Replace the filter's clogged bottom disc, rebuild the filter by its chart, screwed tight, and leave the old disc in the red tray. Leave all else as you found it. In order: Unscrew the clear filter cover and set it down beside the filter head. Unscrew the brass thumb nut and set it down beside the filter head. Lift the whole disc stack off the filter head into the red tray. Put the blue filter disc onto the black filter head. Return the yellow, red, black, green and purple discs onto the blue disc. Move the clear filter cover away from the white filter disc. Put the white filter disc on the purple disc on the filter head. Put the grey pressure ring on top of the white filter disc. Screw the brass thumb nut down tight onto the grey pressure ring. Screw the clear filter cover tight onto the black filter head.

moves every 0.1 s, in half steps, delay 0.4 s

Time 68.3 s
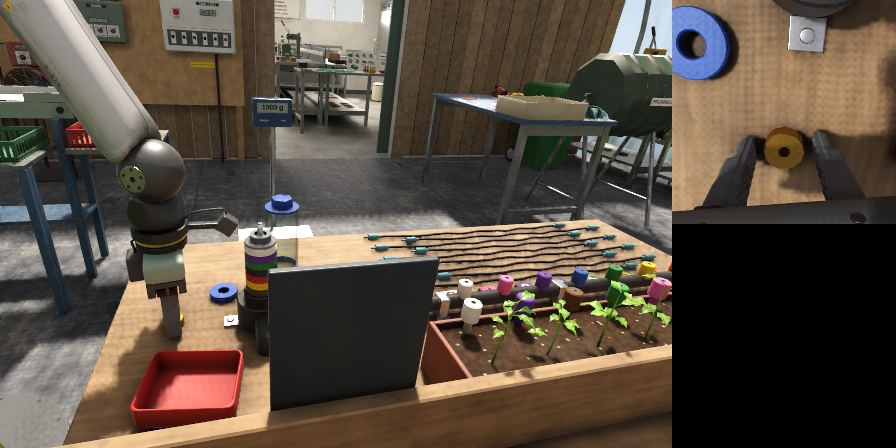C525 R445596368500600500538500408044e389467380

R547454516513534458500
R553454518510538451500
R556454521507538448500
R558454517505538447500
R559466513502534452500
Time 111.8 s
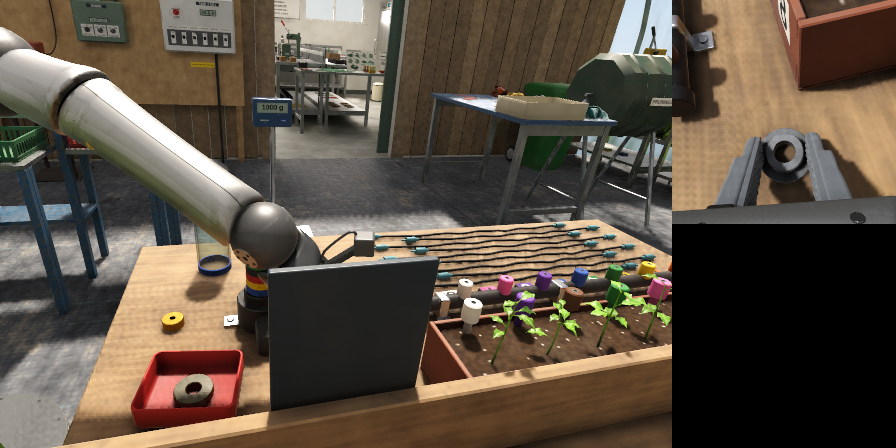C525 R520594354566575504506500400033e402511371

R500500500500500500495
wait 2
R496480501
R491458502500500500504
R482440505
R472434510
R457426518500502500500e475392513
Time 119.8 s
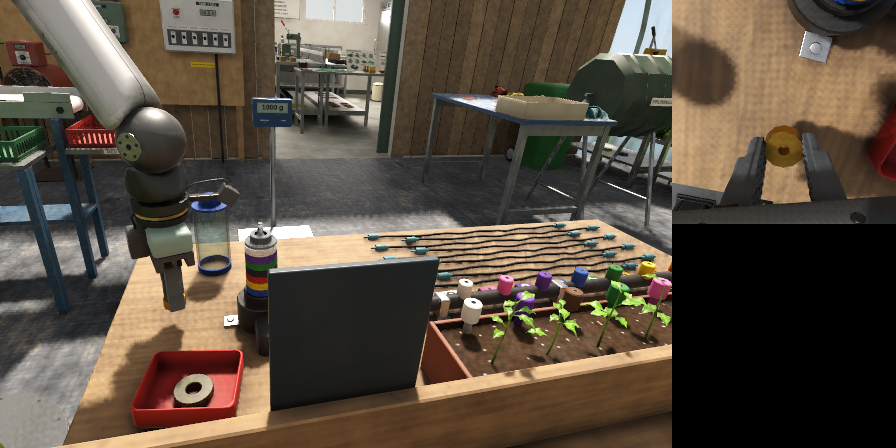C525 R448582368500600500560500420028e385460386

R564422511500448500500
R569438512500452500500
R570462510500458500500
R566482511500462500500
R550504508500474500500
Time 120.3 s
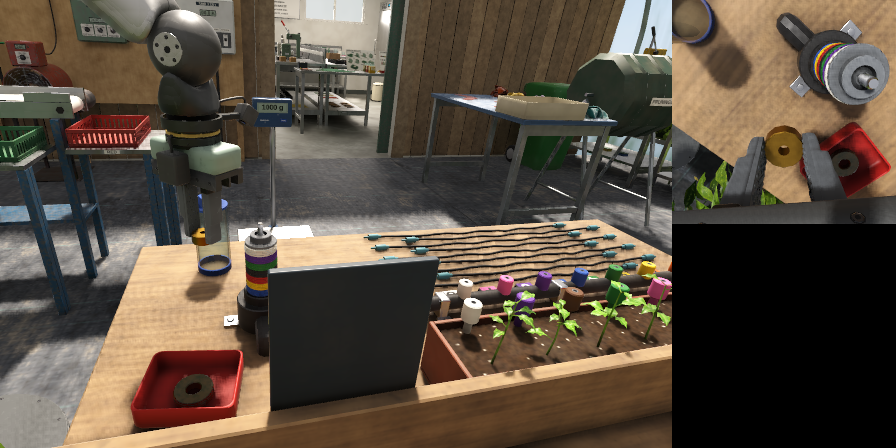C525 R462557371500600500591500459028e382457384

R532516505501484498500
R514512502
hold
hold
R499506502
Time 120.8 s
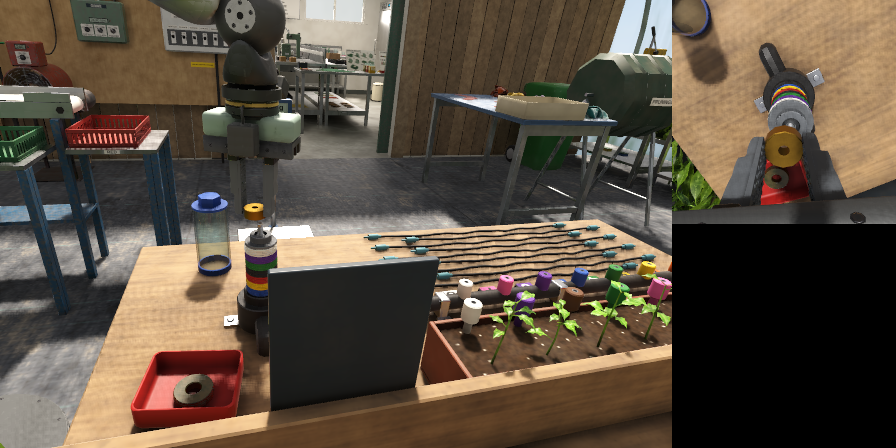C525 R477553373500600500599500488028e390469383

R499512502
R500514500
R498512499
R500516500
R500510500
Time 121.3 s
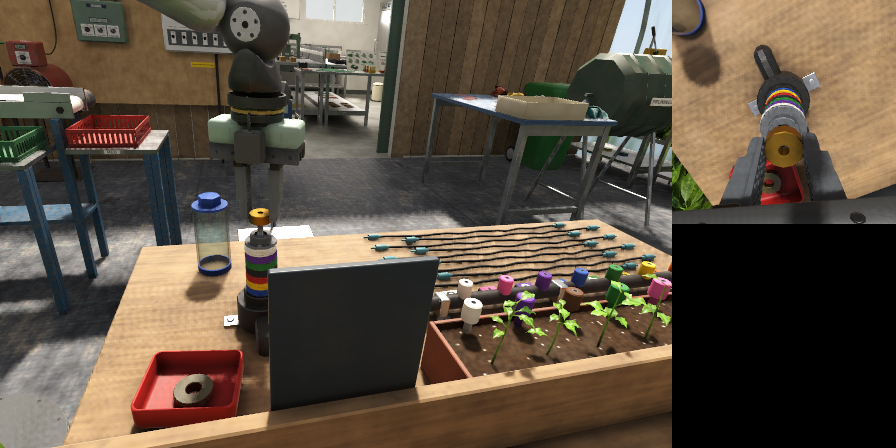C525 R477555374500600500599500489028e391470383

R499504502
hold
hold
R499502502498548499500
R499502502498596499500
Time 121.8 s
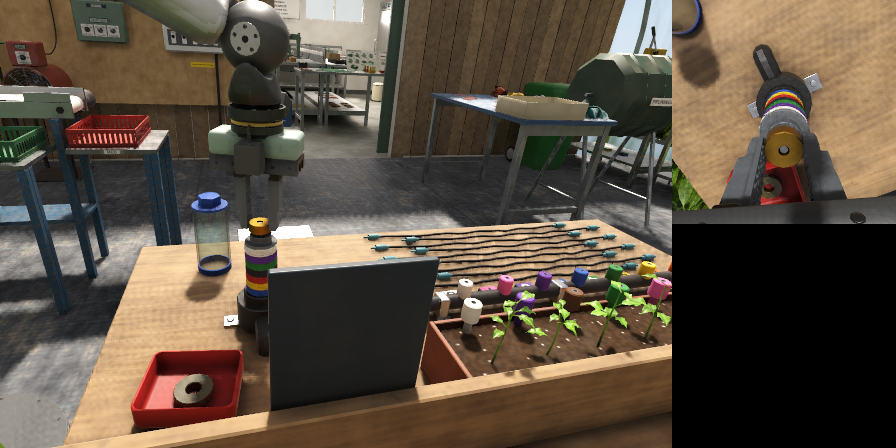C525 R477558373500600500599500488028e391471382

R499502502500614500500
R499502502500616500500
R499502502500616500500
R499502502500616500500
R499502502500616500500
R499502502500616500500e505506533
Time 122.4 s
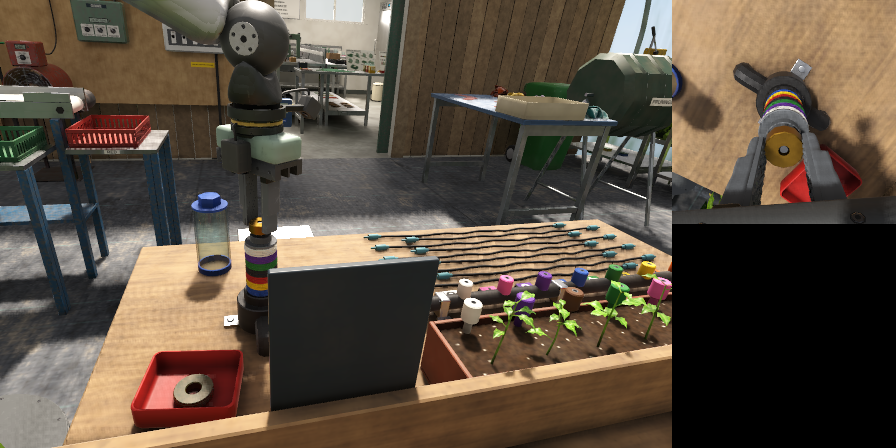C525 R477558373500600500562500422028e392471388

R500502500498614499500
R500502500498614499500
R500502500498616499500
R500502500498614499500
R500502500498614499500
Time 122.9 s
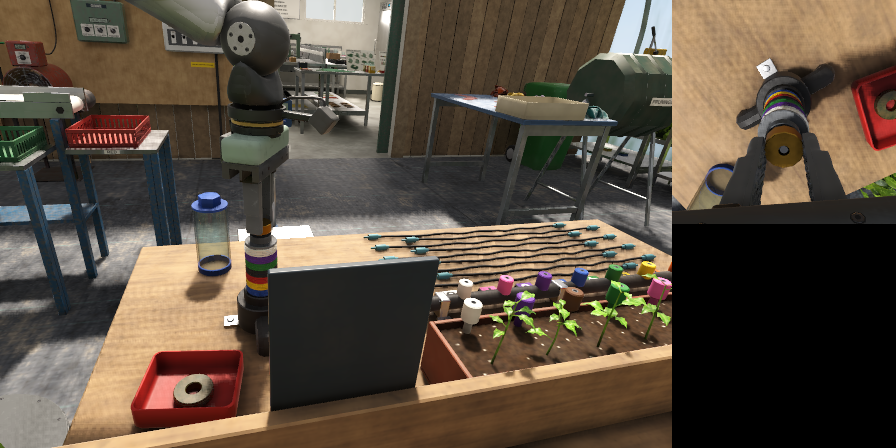C525 R477558373500600500469500405028e393472393

R500502500498614499500
R500502500498616499500
R500502500498616499500
R500502500498614499500
R500502500499614498500
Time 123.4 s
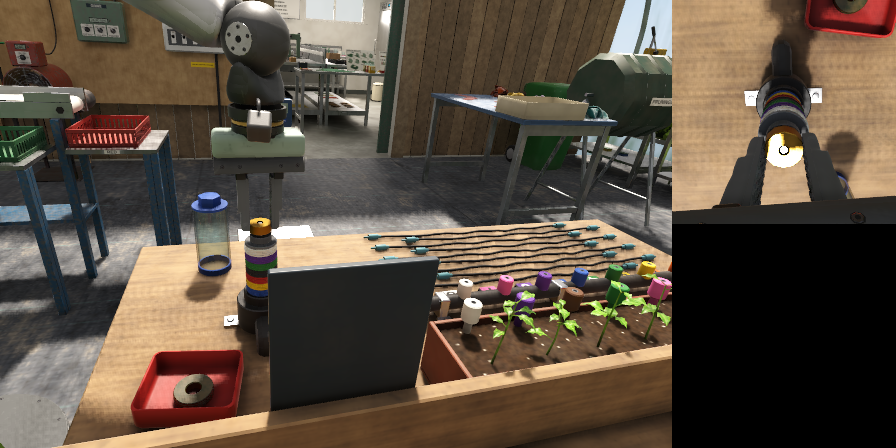C525 R477558373500600500400500493028e394475401

R500502500499614498500
R500502500498616499500
R500502500498616499500e505520526
R499500502498606499500
R499500502498566499500
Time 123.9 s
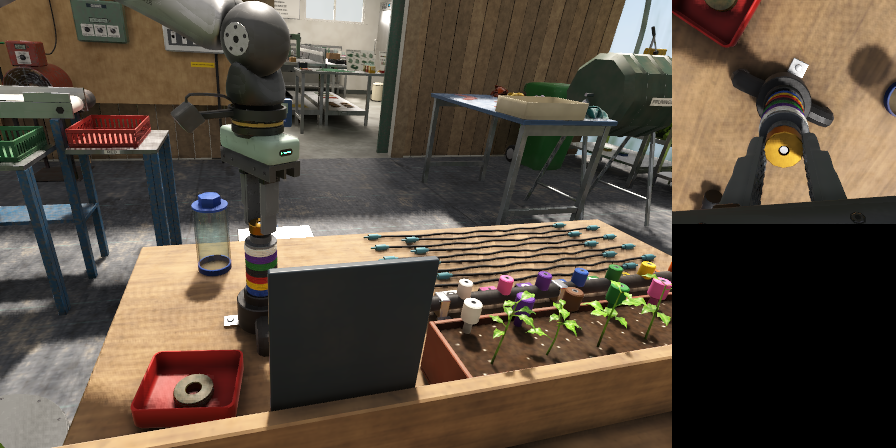C525 R477558373500600500448500585028e395478406

hold
hold
R499500502500500500500
R500500500
hold
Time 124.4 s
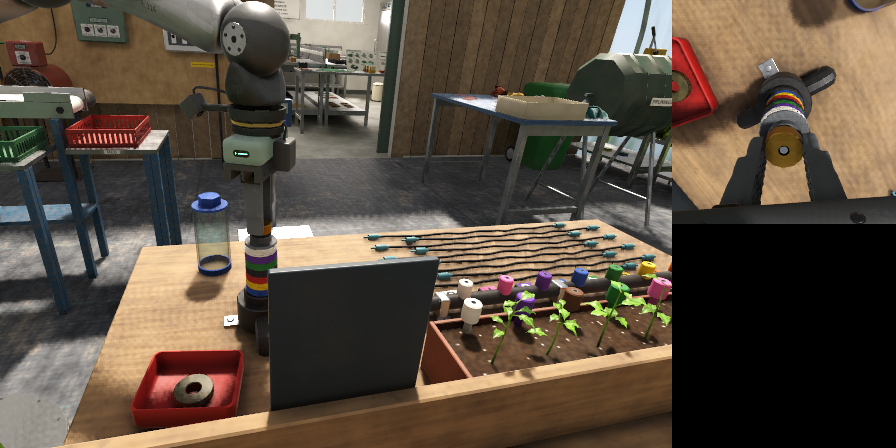C525 R477558373500600500518500598028e396481410

hold
hold
R500500500500500500500
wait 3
R500500500500500500510
hold
hold
R500500500500470500500
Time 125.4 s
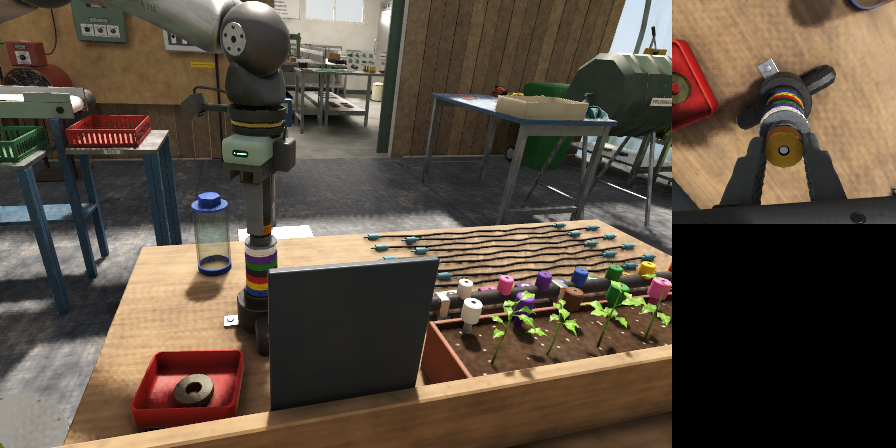C525 R477558373500600500519500598028e396481410

R500500500500424500500
R498500499500396500500
R500500500500390500500
R500498500500390500500
R500500500499388502500
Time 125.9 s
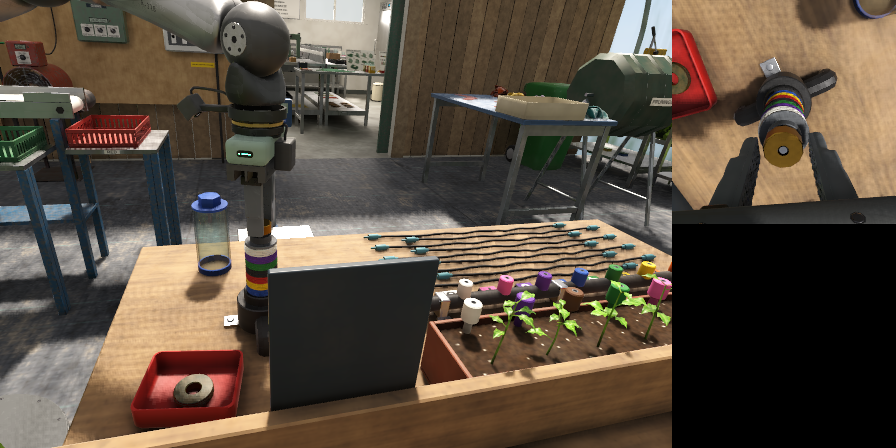C525 R477558373500600500492500600038e396480409

R499500502500388500500
R500500500500388500500
R500500500500388500500
R502500501500390500500e498494485
R500500500499390502500
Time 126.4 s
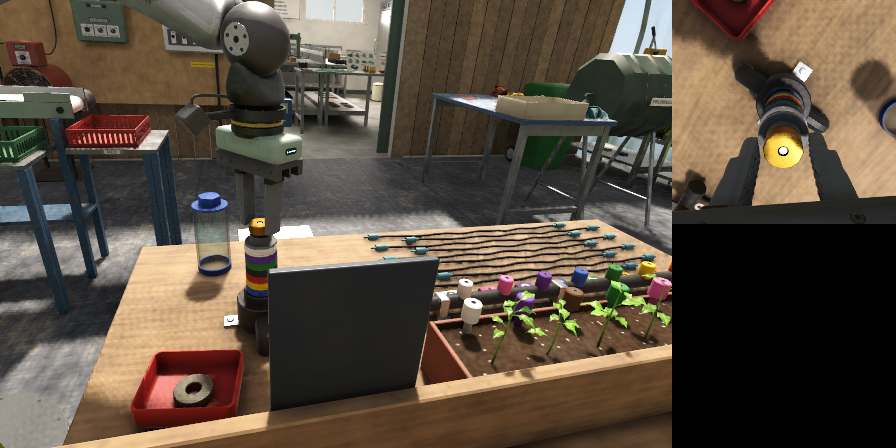C525 R477558373500600500409500542038e395476404

R500500500499388502500
R500500500502388501500
R498500499500388500500
R500500500500390500500
R500500500499390502500
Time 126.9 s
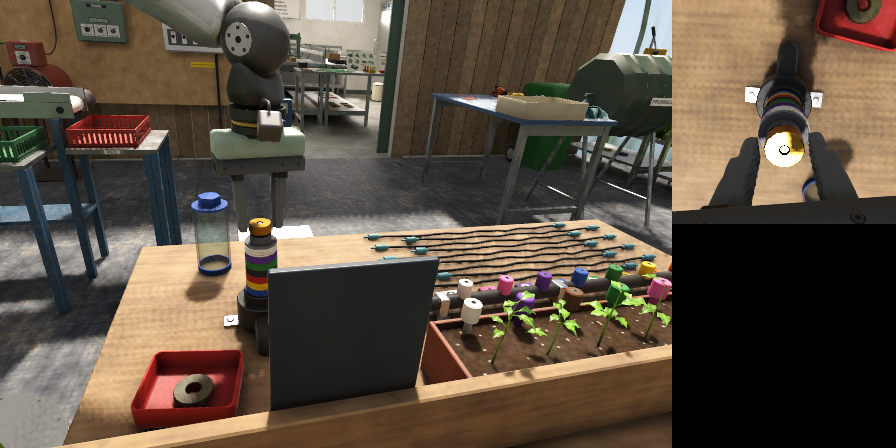C525 R477558374500600500419500442038e394473398

R501500498499388502500
R500500500500388500500
R500500500500390500500
R500500500500390500500
R502500501500388500500
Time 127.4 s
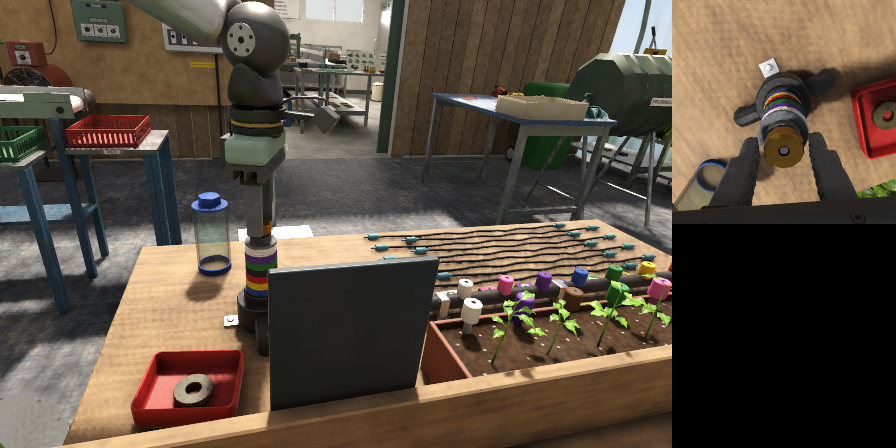C525 R477558373500600500511500401038e393471391

R500500500499388502500
R500500500499388502500
R500500500500388500500
R500500500500390500500
R500500500500390500500
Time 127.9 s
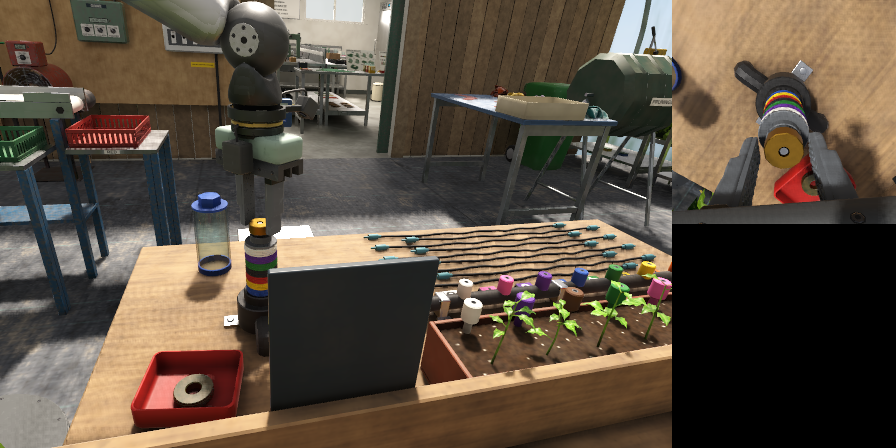C525 R477558373500600500587500451038e392471386

R500500500502418501500
R500500500500462500500
R500500500500492500500
R499500502
R500500500500502500462
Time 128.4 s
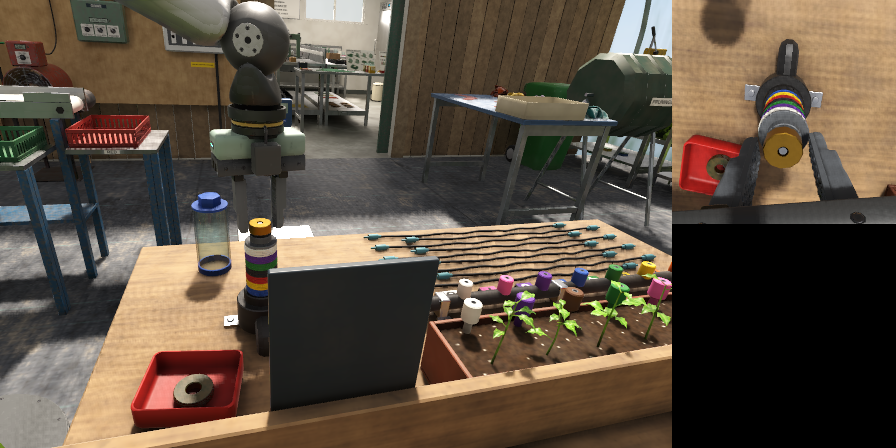C525 R477558373500600500584500554038e391471378

hold
hold
hold
hold
R500500500500530500500e502498513
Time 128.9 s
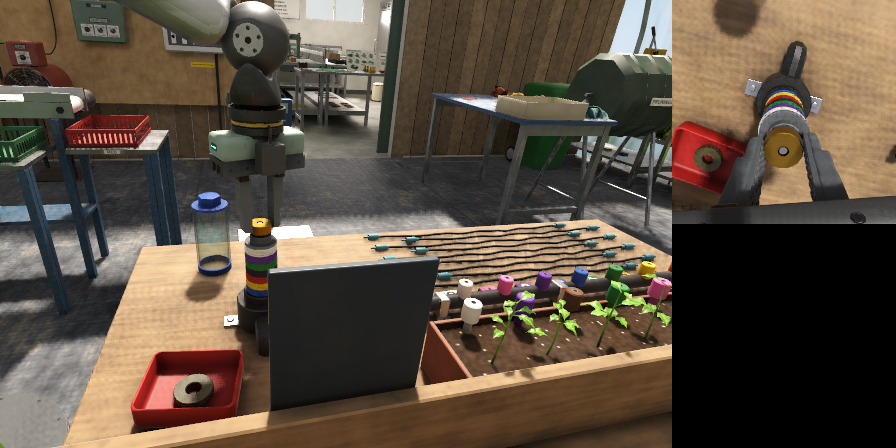C525 R477558373500600500583500556028e391471378

R500500500500574500500
R500500500500602500500
R500500500500610500500
R500500500500612500500
R500500500500612500500
R500500500500612500500
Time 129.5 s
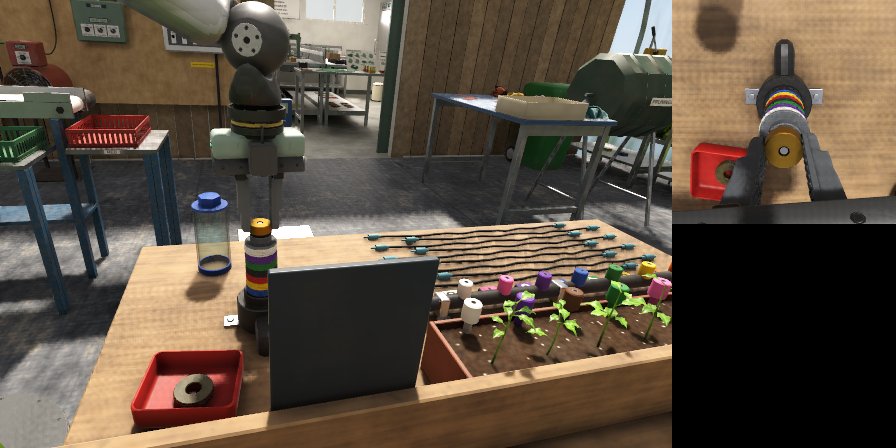C525 R477558373500600500599500513028e391471382

R500500500500612500500
R500500500498612499500
R500500500498612499500
R500500500500612500500
R500500500498610499500
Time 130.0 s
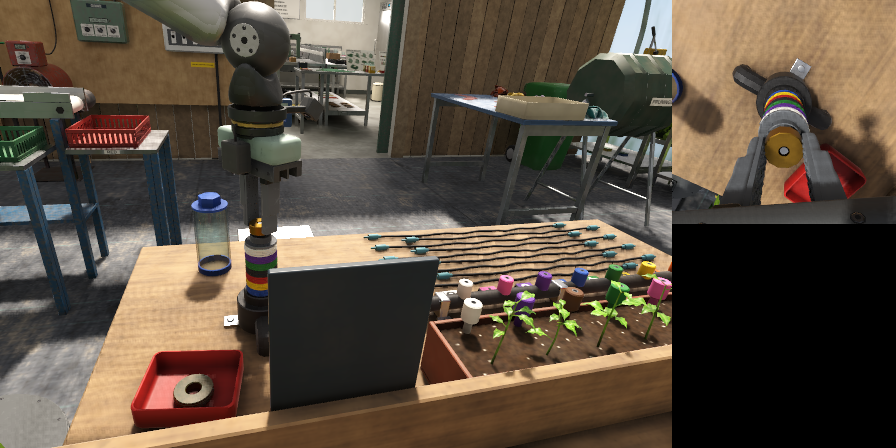C525 R477558373500600500560500420028e392471388

R500500500498610499500
R500500500498612499500
R500500500498612499500
R500500500498612499500e504508530
R500500500498612499500
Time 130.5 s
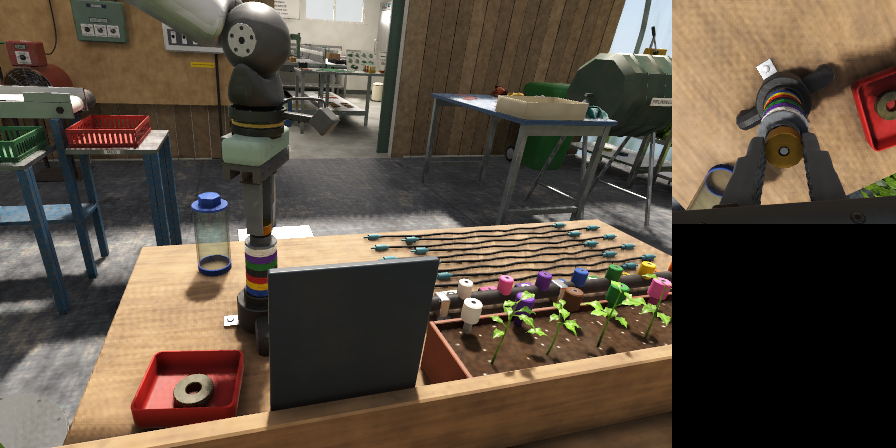C525 R477558373500600500460500408028e393472394

R500500500498610499500
R500500500498612499500
R500500500498612499500
R500500500498612499500
R500500500498612499500
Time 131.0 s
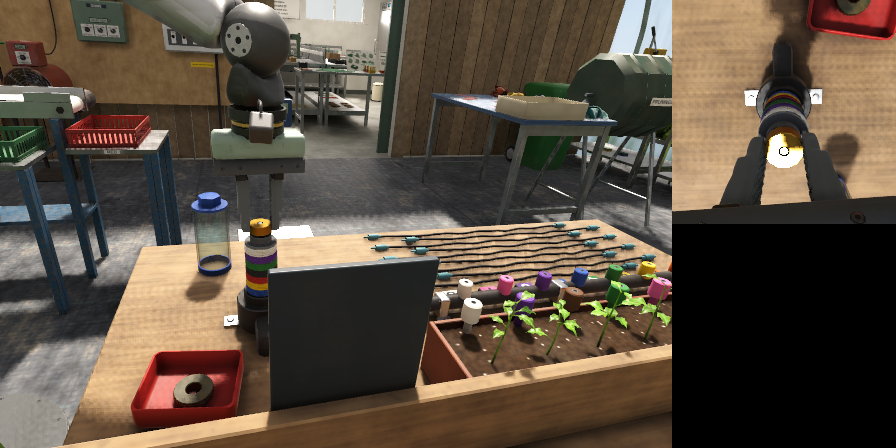C525 R477558373500600500400500490028e394475401

R500500500498612499500
R500500500498612499500
R500500500498610499500e503516524
R500500500498610499500
R500500500498582499500
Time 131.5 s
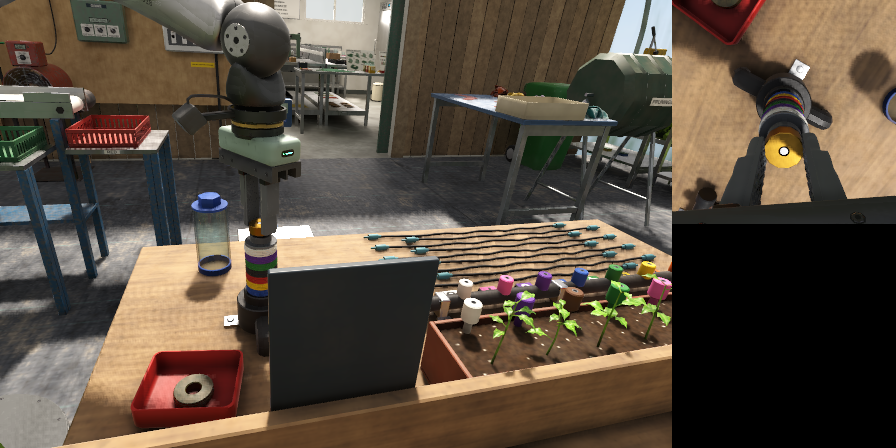C525 R477558373500600500443500582028e396478406

R500500500498538499500
hold
hold
R500500500498500499510
hold
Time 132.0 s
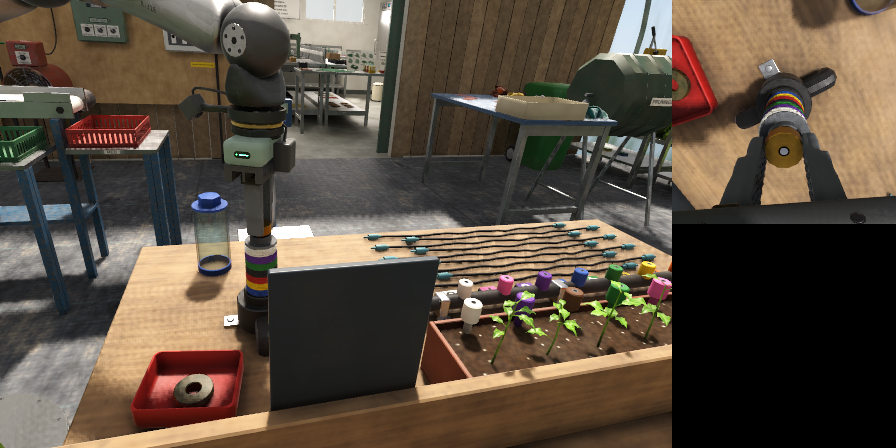C525 R477558373500600500518500598028e396481410

hold
hold
R501500498500488500500
R500500500500448500500
R500500500500408500500
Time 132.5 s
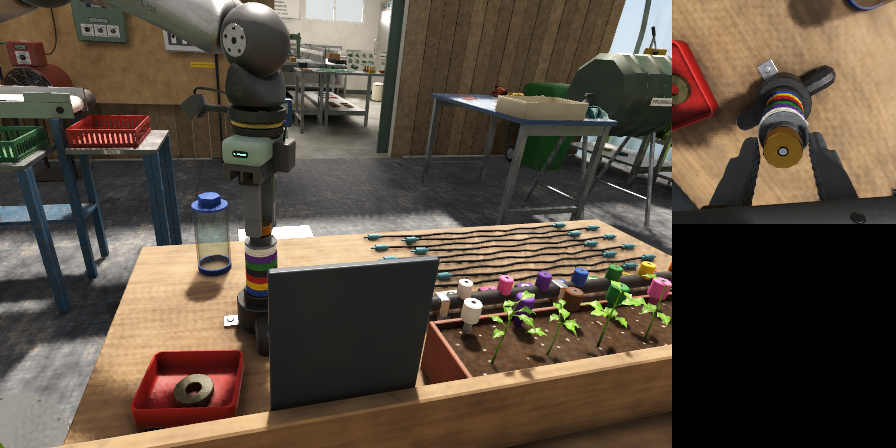C525 R477558374500600500519500598038e396481410

R500500500500392500500
R500500500500388500500
R500500500499388502500e498492485
R500500500499388502500
R500500500502390501500
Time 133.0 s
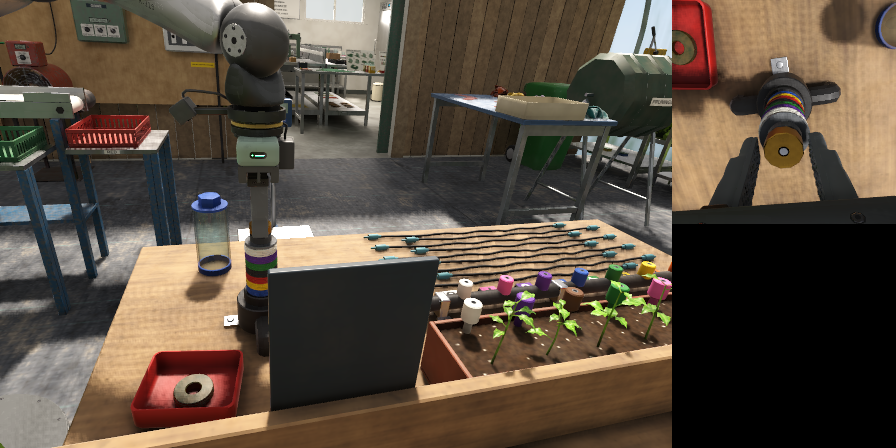C525 R477558373500600500462500593038e396478407

R499498498502390501500
R500500500500388500500
R501500502500388500500
R500500500500388500500
R500500500499388502500
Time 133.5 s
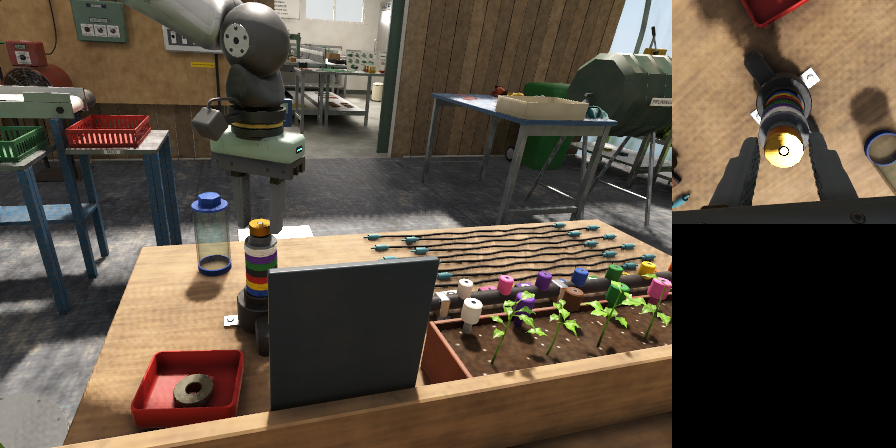C525 R477558373500600500401500513038e395475402

R500500500499388502500
R500500500500390500500
R500500500500390500500
R500500500500388500500e497496482
R500500500502388501500
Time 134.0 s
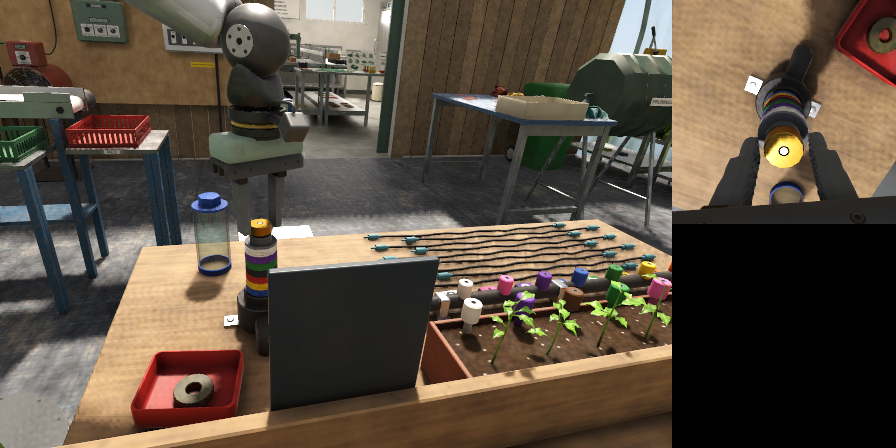C525 R477558373500600500441499419038e394473396

R500500500499388502500
R501500498500390500500
R500500500500390500500
R499500498500388500500
R499500502500388500500
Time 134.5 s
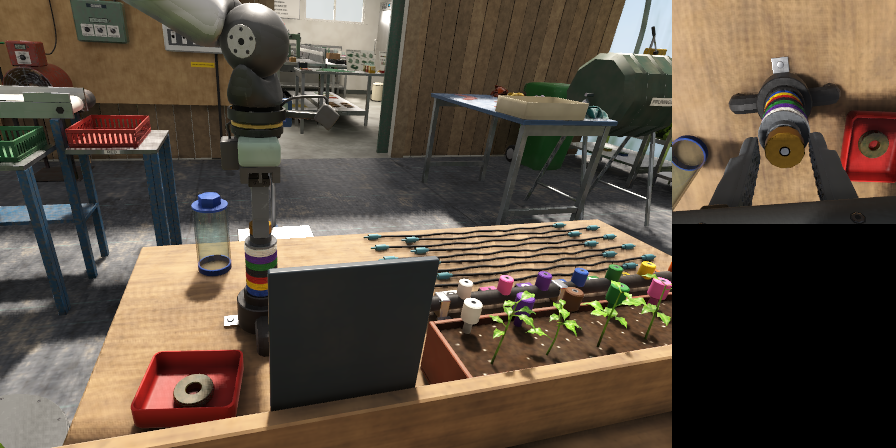C525 R477558373500600500541500409038e392471390

R500500500500388500500
R500500500500388500500
R500500500500388500500
R502500501500400500500
R500500500500440500500
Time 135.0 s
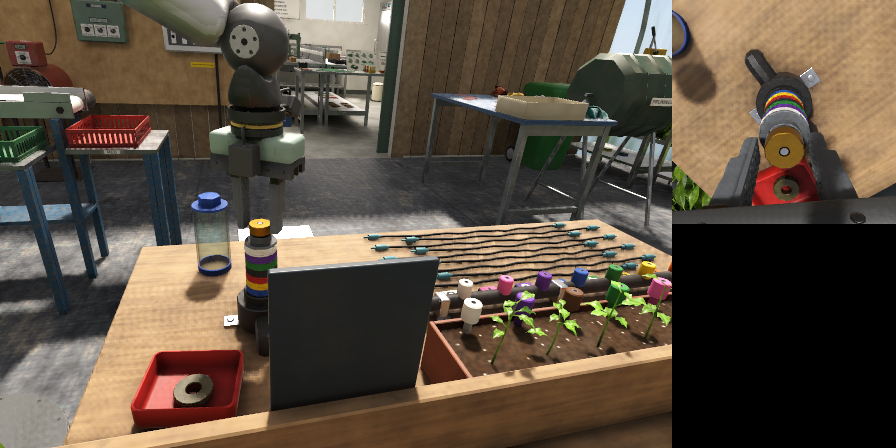C525 R477558373500600500600500491038e391471383

R500500500
hold
hold
R500500500500500500462
hold
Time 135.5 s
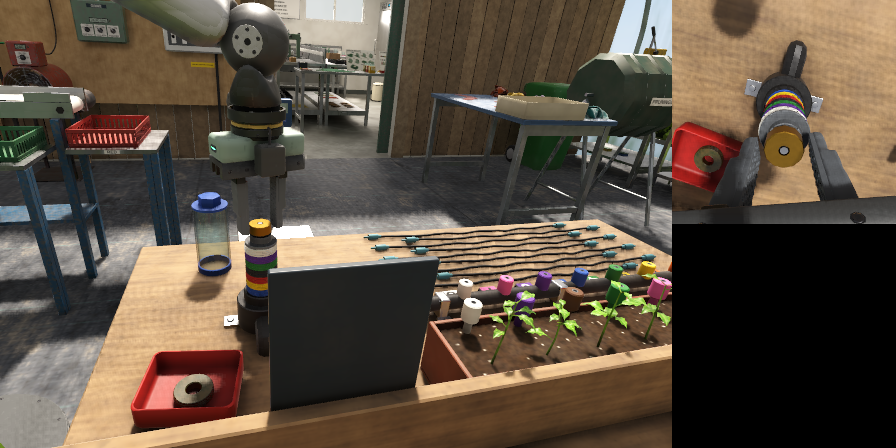C525 R477558373500600500582500557038e391471378

hold
hold
R500500500500512500500
R500500500500552500500
R500500500500592500500
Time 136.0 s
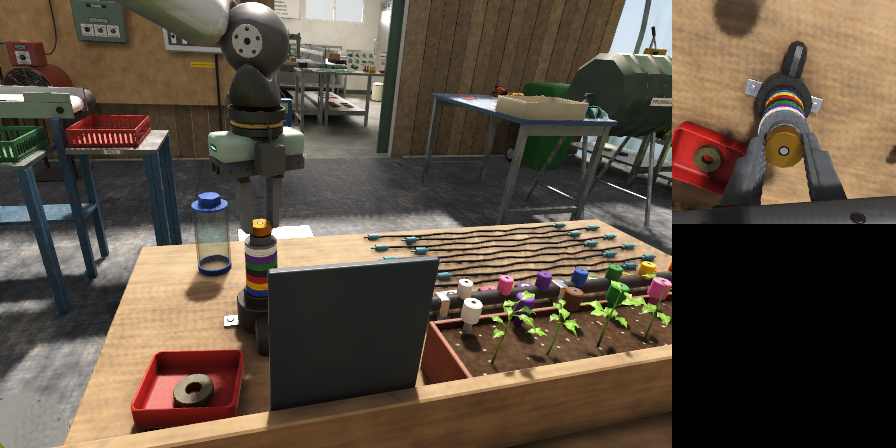C525 R477558373500600500582500557028e391471378

R500500500500608500500
R500500500500610500500
R500502500500612500500
R500502500500612500500
R500502500500612500500
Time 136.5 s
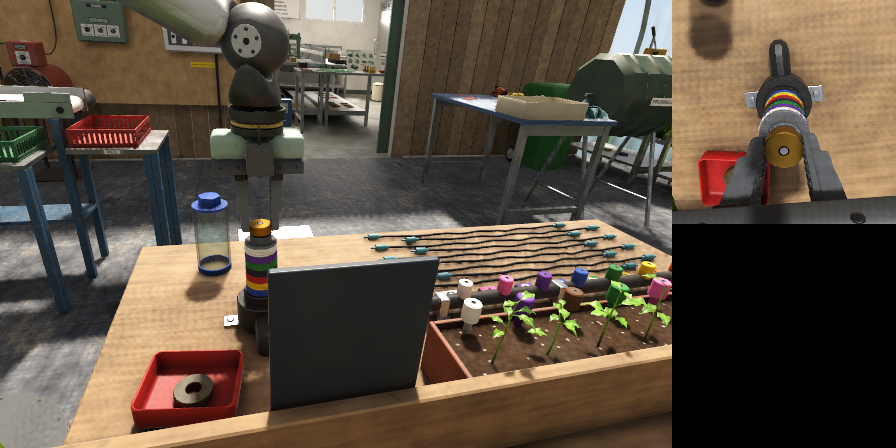C525 R477558373500600500599500512028e391471380

R500502500500612500500e505504533
R500502500500612500500
R500502500498610499500
R500502500498610499500
R500502500498612499500
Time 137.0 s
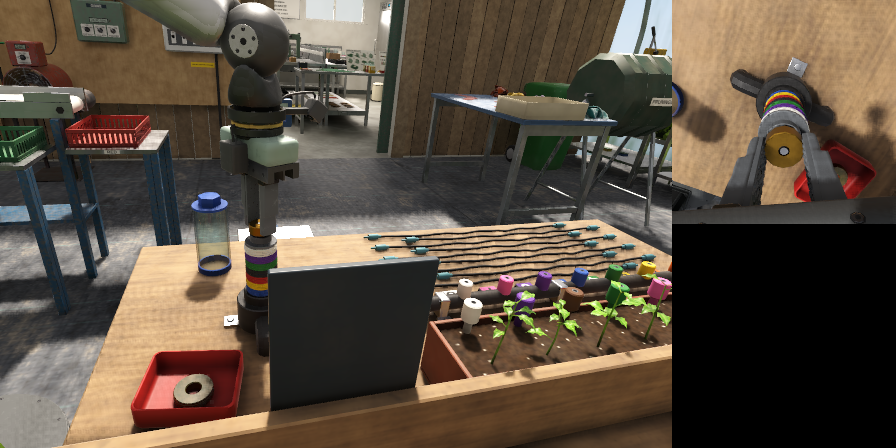C525 R477558373500600500560500420028e392471387

R500502500500612500500
R500502500500612500500
R500502500500612500500
R500502500498612499500
R500502500498612499500
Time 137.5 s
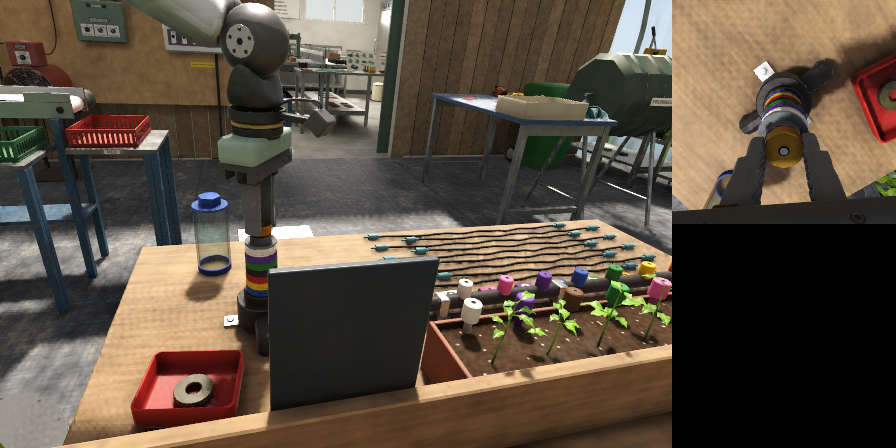C525 R477558373500600500450500413028e393473396

R500502500500612500500
R500502500500612500500
R500502500500612500500
R500502500498610499500
R500502500498610499500
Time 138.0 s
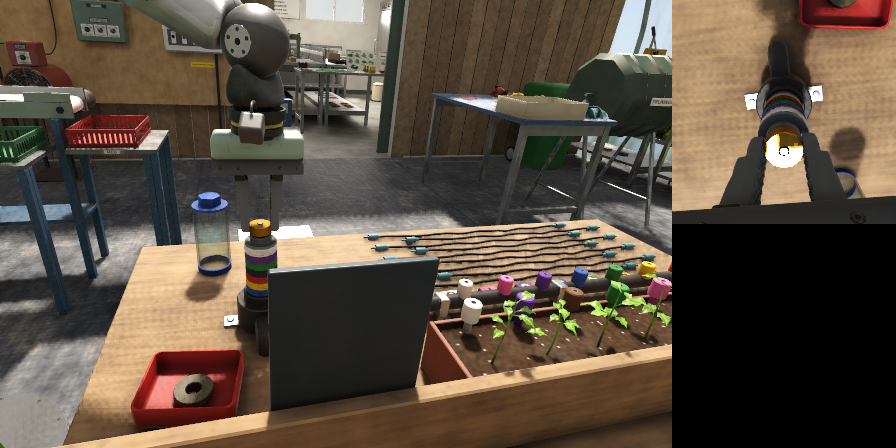C525 R477558373500600500400500501028e394475401

R500502500498612499500
R500502500498612499500
R500502500498612499500e505518525
R500502500498602499500
R500502500498560499500
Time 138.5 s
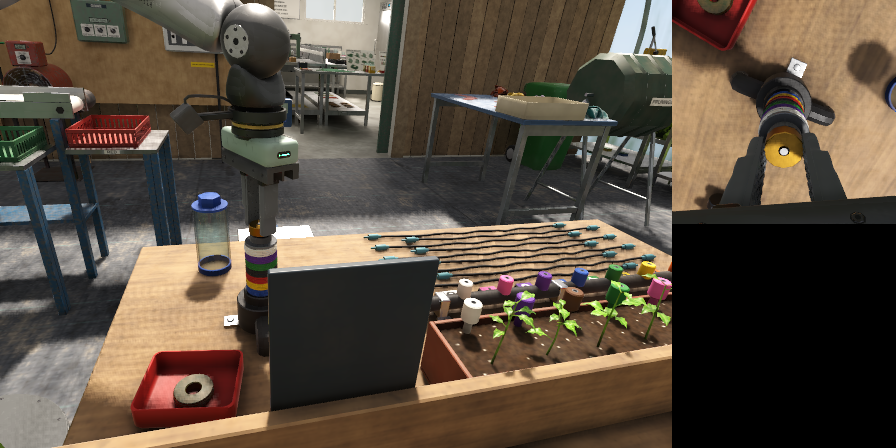C525 R477558373500600500452500588028e396478406

hold
hold
R500500500498500499510
hold
hold
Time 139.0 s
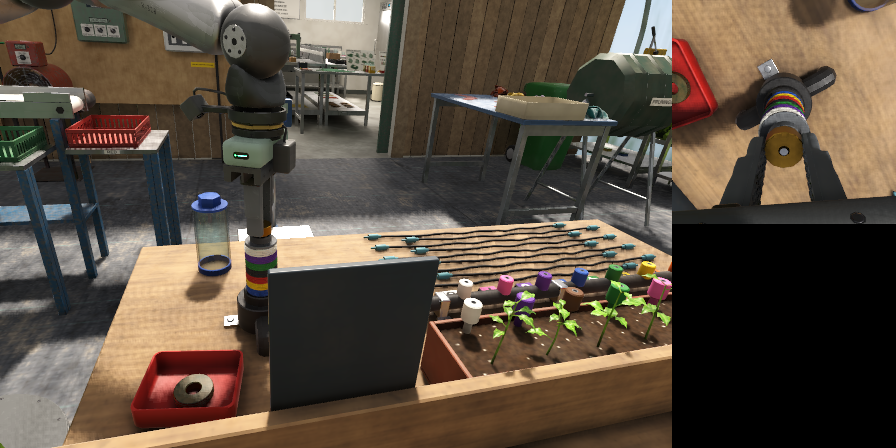C525 R477558373500600500518500598028e396481410

hold
hold
R500500500500470500500
R500500500500426500500
R501500498502398501500
R500500500501390502500
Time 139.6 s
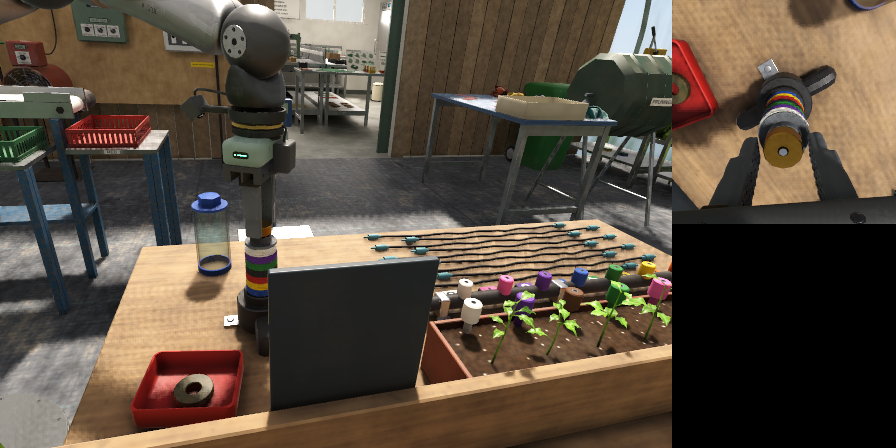C525 R477558373500600500519500598038e396481410

R500500500500388500500
R499500502500388500500
R500500500500388500500e498490487
R501500498500388500500
R500500500500388500500
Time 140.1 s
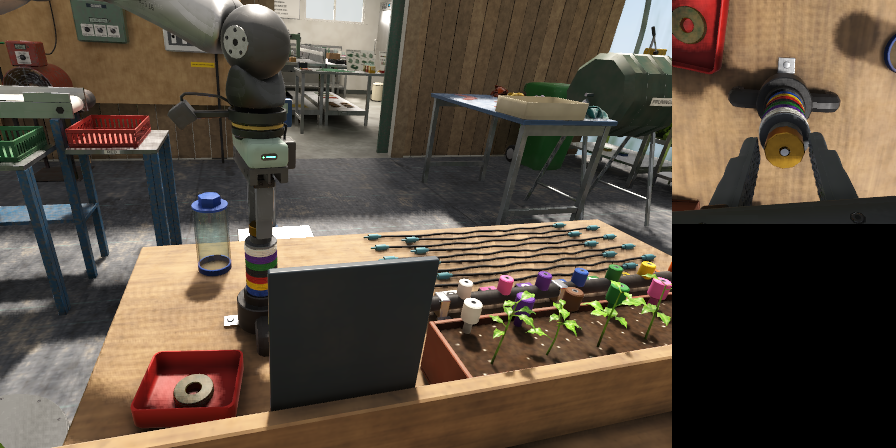C525 R477558373499600500453500588038e396479407

R500500500501390502500
R500500500501390502500
R500500500500388500500
R500500500500388500500
R500500500500388500500
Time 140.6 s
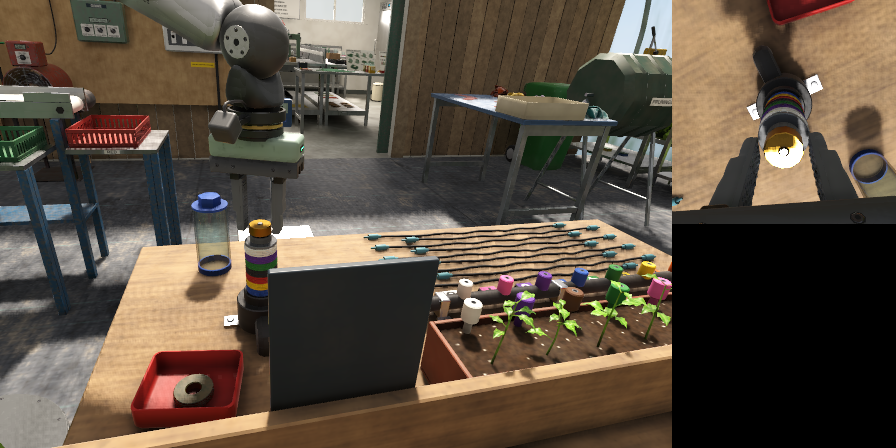C525 R477558373500600500400500491038e394475401

R500500500500390500500
R500500500500390500500
R500500500499388502500
R500500500499388502500
R499500502502388501500
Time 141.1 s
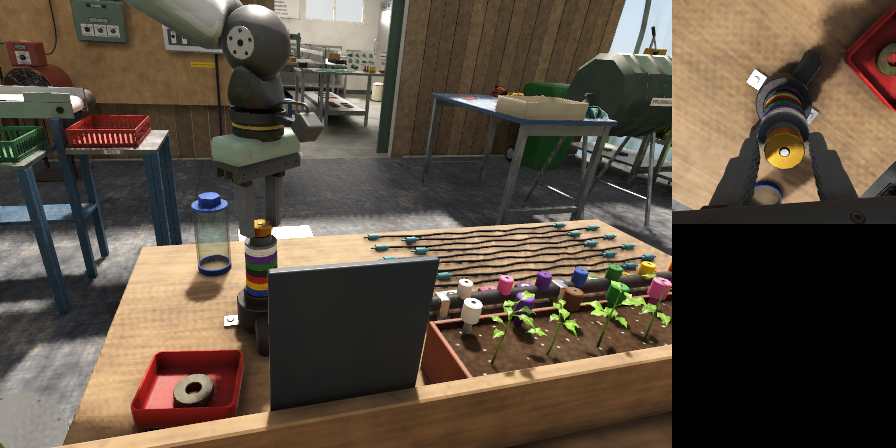C525 R477558373500600500459500409038e393472394

R500500500502388501500
R501500498500390500500e497500482
R500500500500390500500
R500500500500388500500
R501500498500388500500
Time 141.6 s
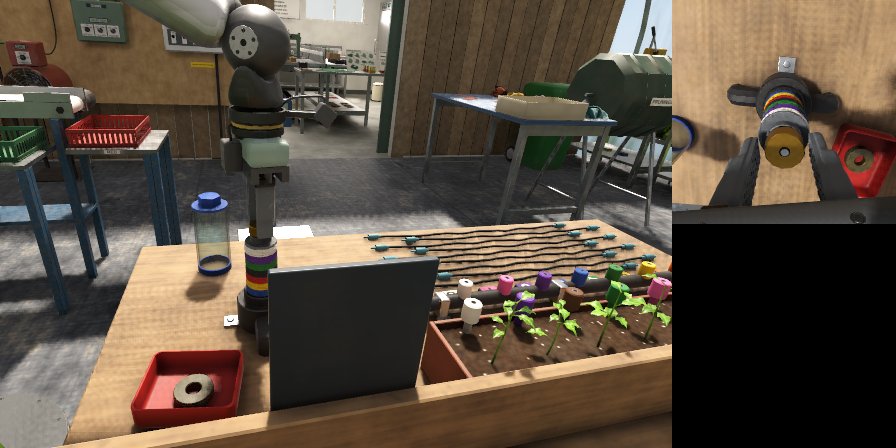C525 R477559373500600500559500420038e392471387

R500500500500388500500
R499500502500390500500
R500500500500418500500
R500500500500464500500
R500500500500492500500
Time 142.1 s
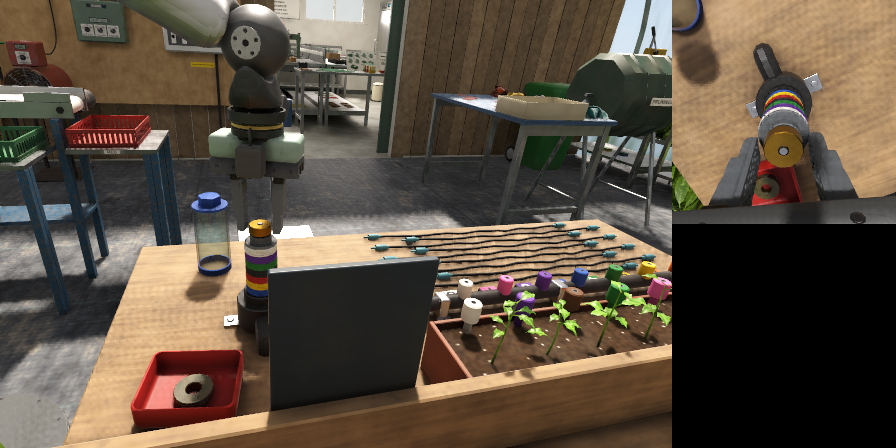C525 R477558373500600500599500512038e391471381

hold
R500500500500500500462
hold
hold
hold
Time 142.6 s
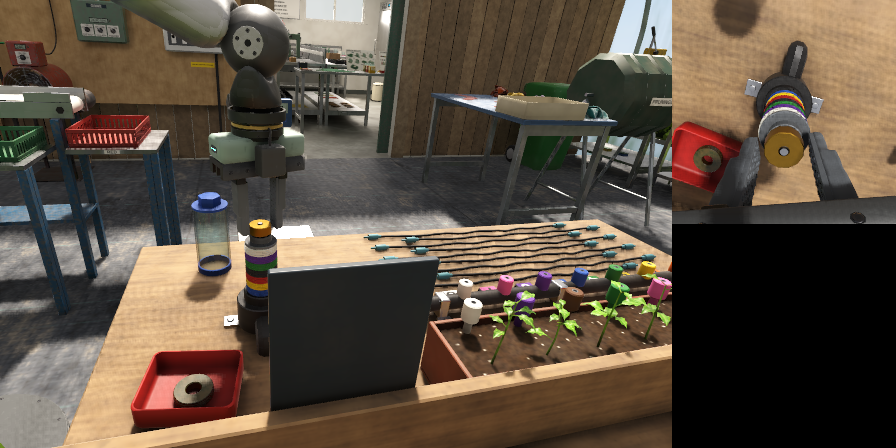C525 R477558373500600500582500557038e391472379

R500500500500502500500
R500500500500530500500
R500500500500574500500
R500500500500602500500
R500500500500612500500
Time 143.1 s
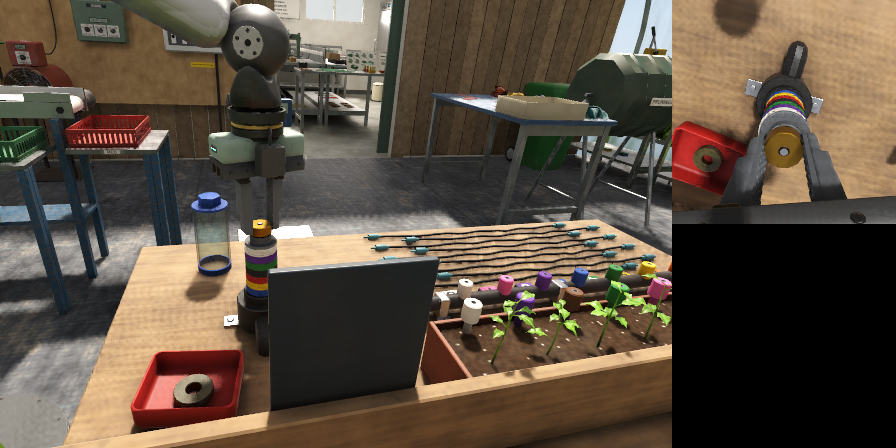C525 R477558373500600500582500557028e391472379

R500500500500612500500
R500500500500612500500
R500500500498612499500
R500500500498612499500
R500500500498610499500
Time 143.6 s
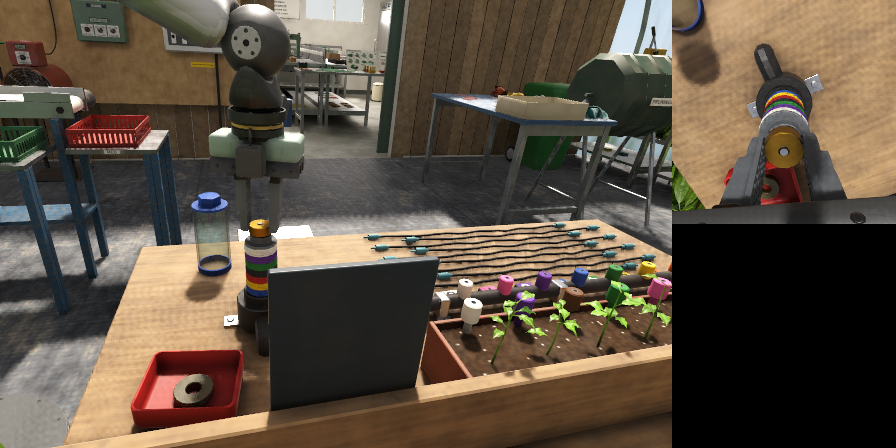C525 R477558373500600500596500471028e392471384

R500500500498610499500
R500500500498612499500
R500500500498612499500
R500500500498612499500
R500500500498612499500e505506533
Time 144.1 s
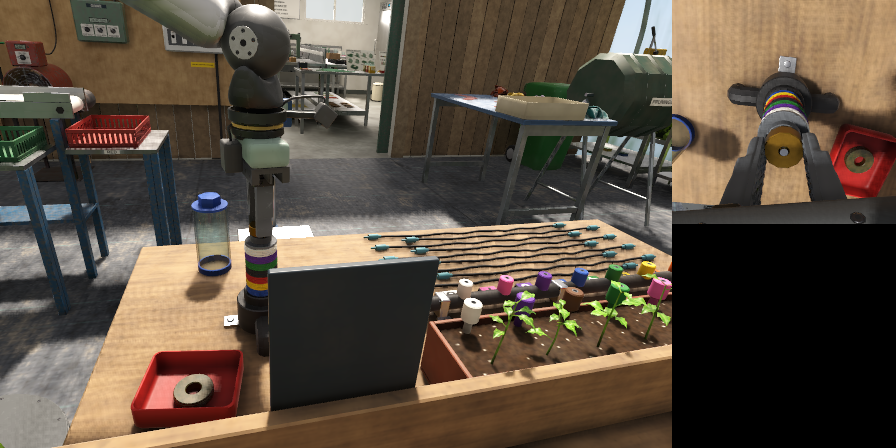C525 R477559373500600500522500402028e393472390

R500500500498610499500
R500500500498610499500
R500500500498612499500
R500500500498612499500
R500500500498612499500
